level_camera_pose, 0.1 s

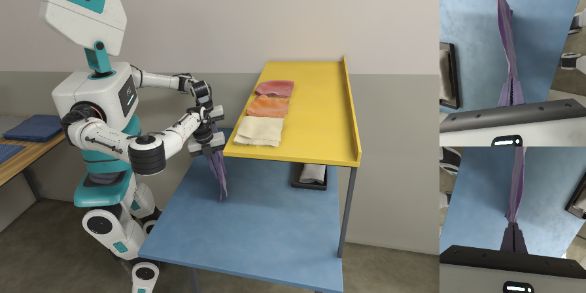R -66 701 948, 19 98 3, 98 -19 0, 2. L -71 701 1167, 18 98 -3, -98 18 -1, 3. Base. Camera 841, -4 52 85, 100 9 0
R484675487519598503598481500002 L482675542518598497402518499003 B500500500

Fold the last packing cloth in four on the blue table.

R483673486526597500596474493000 L485673541525597495403525506000
